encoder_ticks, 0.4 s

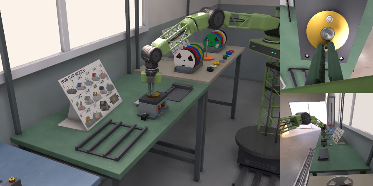R joints -15 75 39 0 65 133, 1140 281 111, 0 0 -100, -88 47 0, 8. Torso joints 816. Base. Camera 1748 1817 788, -31 -88 -37, -94 34 -2
1882,2907,2495,2046,2791,3560,8,816,0,0,2048

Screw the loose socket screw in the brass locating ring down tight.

1882,2906,2498,2051,2786,3603,0,816,0,0,2048
